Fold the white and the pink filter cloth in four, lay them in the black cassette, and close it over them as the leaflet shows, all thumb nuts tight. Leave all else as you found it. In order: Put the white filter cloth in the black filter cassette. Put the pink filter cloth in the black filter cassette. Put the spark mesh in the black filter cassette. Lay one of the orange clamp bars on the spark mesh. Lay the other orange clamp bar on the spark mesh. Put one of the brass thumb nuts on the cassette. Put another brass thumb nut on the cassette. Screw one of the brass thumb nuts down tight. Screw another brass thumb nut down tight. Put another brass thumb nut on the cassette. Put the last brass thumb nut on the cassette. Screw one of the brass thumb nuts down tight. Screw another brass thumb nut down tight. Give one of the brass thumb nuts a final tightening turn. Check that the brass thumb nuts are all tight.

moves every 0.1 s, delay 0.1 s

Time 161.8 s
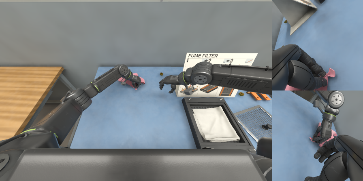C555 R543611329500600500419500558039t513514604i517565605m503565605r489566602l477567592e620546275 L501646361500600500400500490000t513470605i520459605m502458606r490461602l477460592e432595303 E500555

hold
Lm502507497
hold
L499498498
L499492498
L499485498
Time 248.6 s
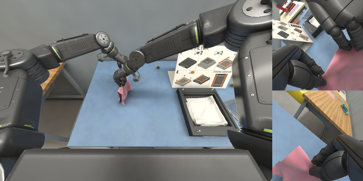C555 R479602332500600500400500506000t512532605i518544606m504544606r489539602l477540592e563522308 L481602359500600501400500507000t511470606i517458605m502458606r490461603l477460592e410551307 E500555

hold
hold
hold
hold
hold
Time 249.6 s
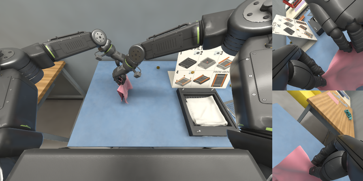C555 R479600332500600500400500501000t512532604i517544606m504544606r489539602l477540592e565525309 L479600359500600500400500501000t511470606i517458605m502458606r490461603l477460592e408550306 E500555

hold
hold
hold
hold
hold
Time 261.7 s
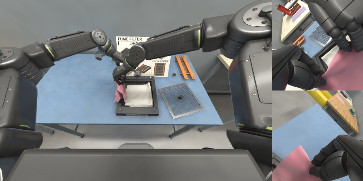C555 R479599332500600500400500501000t512532604i517544606m504544606r489539602l477540592e567528310 L479599359500600500400500501000t511470606i517458605m502458606r490461602l477460592e408550306 E500555

hold
hold
hold
hold
hold
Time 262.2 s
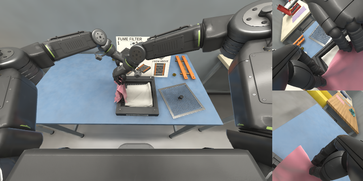C555 R479599332500600500400500501000t512532604i517544606m504544606r489539602l477540592e567528310 L479600359500600500400500501000t511470606i517458605m502458606r490461602l477460592e409550306 E500555

R498509497 L498508496
R497517495500501500500 L498517494
R503521493 L504521493500501500500
R514520494 L514519495
R529516495 L529515496
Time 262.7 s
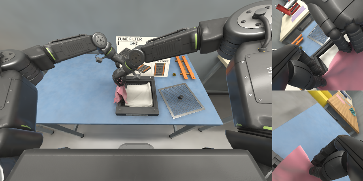C555 R479604331500600500400500502000t512532604i517544606m504544606r489539602l477540592e567529311 L480604358500600500400500502000t511470606i517458605m502458606r490461602l477460592e409553306 E500555

R542513496e534505493 L541512497e527505514
R550513497 L550513497e533503516
R552515497 L553516497
R551521498 L552520497
R549526498 L549525498
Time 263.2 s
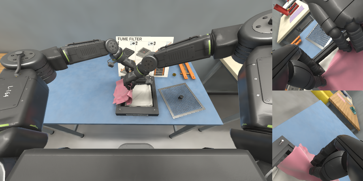C555 R493609330500600500400500502000t512532604i517544606m504544606r489539602l477540592e578531308 L494609357500600500400500502000t511470606i517458605m502458606r490461602l477460592e417554310 E500555

R546532498 L546531498
R543536498e531527490 L542536498
R537540497e524527492 L537540497
R532542497e518527494 L532541497
R526541498 L526541498
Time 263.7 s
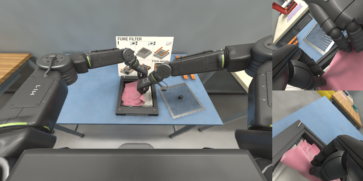C555 R512624330500600500400500502000t512532604i517544606m504544606r489539602l477540592e593543303 L513623357499600499400500502000t511470606i517458605m502458606r490461602l477460592e435563315 E500555

R521539498 L521539498
R517537498 L517537498
R514534498 L514534498
R510524498 L509524498
hold
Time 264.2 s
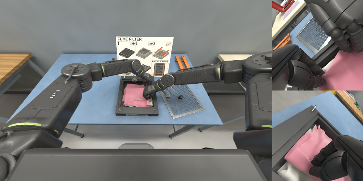C555 R520639330500600499400500502000t512532604i517544606m504544606r489539602l477540592e596554302 L521639357500600500400500502000t511470606i517458605m502458606r490461602l477460592e444573314 E500555

hold
R500501499
L499500499
hold
hold
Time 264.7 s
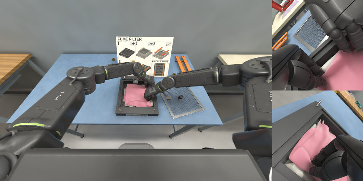C555 R521641330500600500400500502000t512532604i517544606m504544606r489539602l477540592e597555301 L522641357500600500400500502000t511470606i517458605m502458606r490461602l477460592e445574314 E500555

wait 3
R499499499t502514494i500491496m499495497r500501500l500502500 L499499499t503480493i500508497m501504497r499498500l499498501
R499498499t501503498i500501499m499503499r500508501l498510501 L499498499t502493497i501496501m501495499r499493500l498491501
R499495499t500491500i500511500m499511499r500516501l499520501 L499495499t502506498i500487500m500487499r499485500l499483501
R499490499t500487500i500515500m500515499r500517500l500518500 L499490499t501510499i499485501m501488500r500485500l501483500e499492502
R499478499t500487501i500513500r501510500l501510499e502485498 L499478499t501513500i499484499m501487500l501490499e497484504
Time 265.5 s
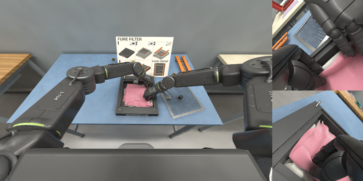C555 R521640330500600500400500502008t513529604i518550606m503550605r489550603l475553593e597554301 L522640357500600500400500502008t513471604i518452606m503450605r489452602l475448593e445573314 E500555

R500466499i500506500m500506500r500507499l501505499e504477496 L498466498t500508500i500492499m501493500r501492500l501495499
R503457499t500498500l501502499 L495456496t500503500l501497499
R507455499500501500500 L487454492500499500500
R517463501500505500500r500501500e521487481 L471461484500496500500
R527474503500508500500e528496475 L455472476500493500500
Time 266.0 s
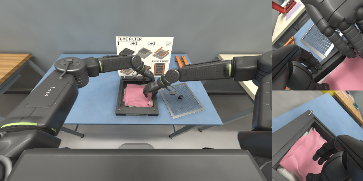C555 R523625330500600500400500503026t512520604i518559606m503559605r489559602l477561591e601545297 L518625355500600501400500501028t513481604i518441605m504441605r490441602l477439592e437562315 E500555

R536485504500511500500e530505472 L441482468499490500500
R542492505500512500500e531511469 L432489463499489499500
R545496505500513500500e529510468 L427492460499489499500
R547497506500513499500e526508469 L425494459499489500500
R547498505500513499500 L425495459499488500500
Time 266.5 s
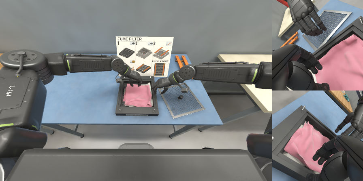C555 R537621332499600500402499517027t512520604i518559606m503559605r489560602l477561591e611546288 L496620344500600501401500488028t513481605i518441605m504441605r490441602l477439591e414554309 E500555

R548498506500513499500 L425495459499488500500
R548498506500513499500 L426496459498488500500
R548497506500513500500 L426496459498489500500e441498434
R547497506500513500500 L426495459499489500500e447502427
R548498506500513500500e512502475 L426495459499489501500e452507419
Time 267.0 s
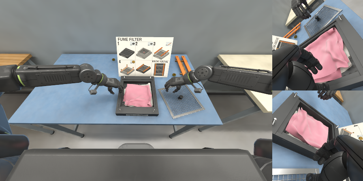C555 R558621335499600500407499536027t512520604i518559606m503559605r489560602l477561591e621550273 L464618328501600501404501471028t513481605i518441605m504441605r490441602l477439591e383550283 E500555

R548498506500513499500e510503477 L426495459499488501500e458512412
R547498506500513499500e509506477 L426496460499488501500e467515407
R546500505500513499500 L428496461499488500500e477519406
R544505505500513499500 L432497463499489500500e487521410
R537520504500516500500 L445497469499491500500
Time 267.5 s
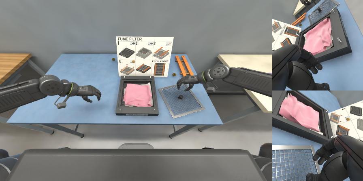C555 R575620338500600500414500550027t512520604i518559606m503559605r489560602l477561591e625552265 L438616315500600501410501457028t513481605i518441605m504441605r490441602l477439591e371554254 E500555

R527532503500517500500 L459498477
R516530502500514500500 L475499486499497501500
R508519501
hold
hold
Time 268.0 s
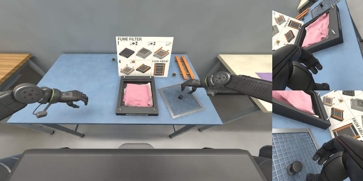C555 R584629339499600500424500565027t512520604i518559606m503559605r489560602l477561591e625554263 L425616308500600501413501451028t513481605i518441605m504441605r490441602l477439591e370559234 E500555

hold
hold
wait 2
L499500500
R499500500
hold
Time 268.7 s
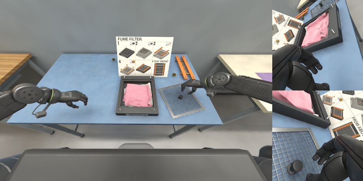C555 R584630339500600500424500565027t512520604i518559606m503559605r489560602l477561591e625554263 L425616308500600500413500451028t513481605i518441605m504441605r490441602l477439591e370559234 E500555

hold
L500500499
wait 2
Rt500499500i500501500
Rt500493501i500509501m500505501r500495498l500499500
Rt500482502i501518502m501515502r501484489l502488496
Rt500474500i502525499m502524501r502475472l505474483
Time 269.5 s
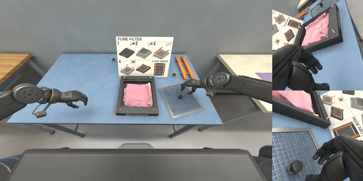C555 R584630339500600500424500565034t512516605i518564607m503562606r489557601l477560591e625554263 L425616308500600500413500451028t513481605i518441605m504441605r490441602l477439591e370559234 E500555

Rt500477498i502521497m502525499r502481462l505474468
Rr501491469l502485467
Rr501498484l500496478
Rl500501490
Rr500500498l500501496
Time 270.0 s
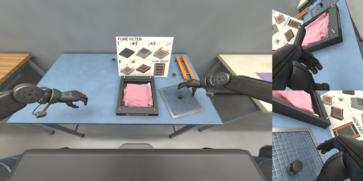C555 R584630339500600500424500565081t512490603i520589604m505589605r492533559l482532553e625554263 L425616308500600500413500451028t513481605i518441605m504441605r490441602l477439591e370559234 E500555

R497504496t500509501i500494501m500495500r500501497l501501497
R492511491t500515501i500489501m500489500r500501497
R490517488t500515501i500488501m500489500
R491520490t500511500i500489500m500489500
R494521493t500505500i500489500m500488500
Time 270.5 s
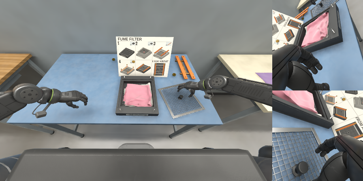C555 R582634337500600500424500565061t512505605i520577606m505579605r492534556l482533550e625555263 L425616308500600500413500451028t513481605i518441605m504441605r490441602l477439591e370559234 E500555

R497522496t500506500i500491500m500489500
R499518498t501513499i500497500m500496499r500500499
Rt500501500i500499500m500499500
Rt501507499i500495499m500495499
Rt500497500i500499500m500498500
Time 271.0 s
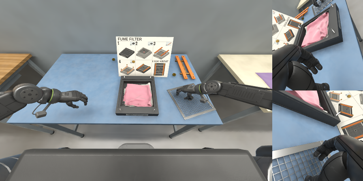C555 R580641336500600500424500565042t513514604i520568606m505569605r492534555l482533550e624557265 L425616308500600500413500451028t513481605i518441605m504441605r490441602l477439591e370559234 E500555

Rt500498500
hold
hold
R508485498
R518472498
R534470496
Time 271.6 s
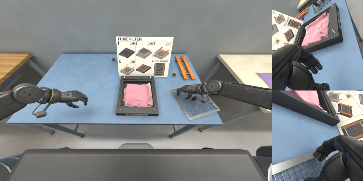C555 R582639336500600500424500565042t513512604i520567606m505567605r492534555l482533550e625557265 L425616308500600500413500451028t513481605i518441605m504441605r490441602l477439591e370559234 E500555

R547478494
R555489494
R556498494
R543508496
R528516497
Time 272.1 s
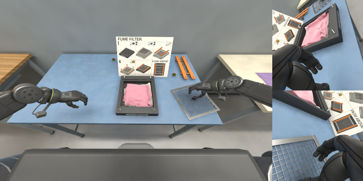C555 R600633335499600500424499565042t513512604i520567606m505567605r492534555l482533550e627556256 L425616308500600500413500451028t513481605i518441605m504441605r490441602l477439591e370559234 E500555

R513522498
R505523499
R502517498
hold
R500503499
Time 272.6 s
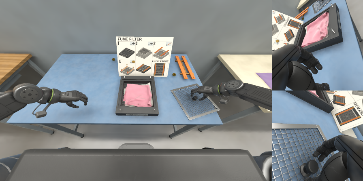C555 R605640334499600500424500565042t513512604i520567606m505567605r492534555l482533550e627558258 L425616308500600500413500451028t513481605i518441605m504441605r490441602l477439591e370559234 E500555

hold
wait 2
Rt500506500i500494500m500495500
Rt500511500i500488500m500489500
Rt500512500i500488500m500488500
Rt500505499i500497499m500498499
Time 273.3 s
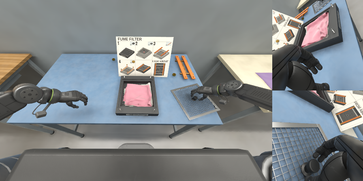C555 R605641334500600500424500565027t513519605i520559606m505559605r492534555l482533550e626559258 L425616308500600500413500451028t513481605i518441605m504441605r490441602l477439591e370559234 E500555

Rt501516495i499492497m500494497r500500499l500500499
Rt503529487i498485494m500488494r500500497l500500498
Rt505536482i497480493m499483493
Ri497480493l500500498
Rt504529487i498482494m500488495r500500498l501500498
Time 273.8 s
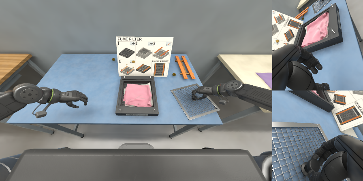C555 R605641334500600500424500565017t512526603i519557605m504554603r492534553l482533548e626559258 L425616308500600500413500451028t513481605i518441605m504441605r490441602l477439591e370559234 E500555

R499499499t504526488m501490496r500500498
Rt503525490i498483495m501491497r500500498l501500498
Rt502523491i497485495m500492497r500500498l500500498
Rt502521492i497486496r500500498
Rt502520493i498486496m500493498r500501498l500500498
Rt502519493i499487496l500501499
R500495499t502518494m501494498
R500487499t502517494r499501499
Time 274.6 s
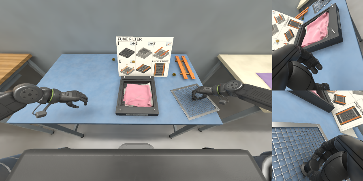C555 R605641334500600500424500565018t513525604i521557605m505554604r492534548l482534544e626559258 L425616308500600500413500451028t513481605i518441605m504441605r490441602l477439591e370559234 E500555

R500476499i498488496l500501499
R499465499t502520493i497487496m500493497
R500456499t503523491i497486496m499491496r500501499
R499451499t504527488i497484494m499489495
R500456499i497483494
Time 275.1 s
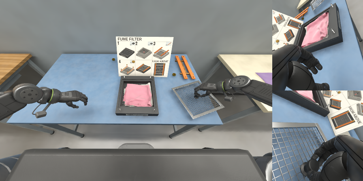C555 R605628334500600500424500565017t513525604i521557605m504553604r492536547l482535543e628556252 L425616308500600500413500451028t513481605i518441605m504441605r490441602l477439591e370559234 E500555

R500471499t504528488i497481494m500488495
R500485499
hold
Rt503525490i497484495m500490496
Rt503522492i497486496m500492497
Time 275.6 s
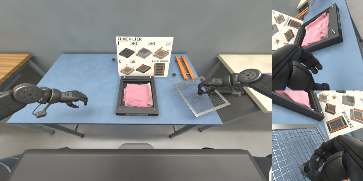C555 R605621334500600500424500565017t513525604i521556606m504553604r492536547l482535543e628556250 L425616308500600500413500451028t513481605i518441605m504441605r490441602l477439591e370559234 E500555

Rt502518494i498488496m501494497
R492497499t502515496i498489497m501495498
R479496501t502513496i498490497m501496498
R465495502
R455495503500501500500t502513497m500496499
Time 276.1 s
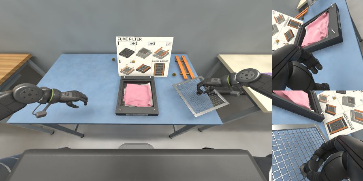C555 R602621334500600500424500565018t513524604i520556606m505553604r492536547l482535543e628555251 L425616308500600500413500451028t513481605i518441605m504441605r490441602l477439591e370559234 E500555

R447496504500502500500t502516495i499489497m500495498
R439497505500505501500t502521493i498487496m499493497e497496520
R432497505500506501500t502520493e495494527
R427497505500507501500t502519493i498488496e492494533
R424498505501508501500t502518494e488494538
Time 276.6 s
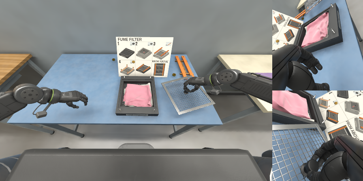C555 R577621337500600499428501570018t513524604i520556606m504553604r492536547l482535543e626555259 L425617308500600500413500451028t513481605i518441605m504441605r490441602l477439591e370559234 E500555

R423498505501508502500e484493544
R424498505500508502500t502519494i498487496
R424497505500508502500
R424498505500508502500
R424498505501509502500
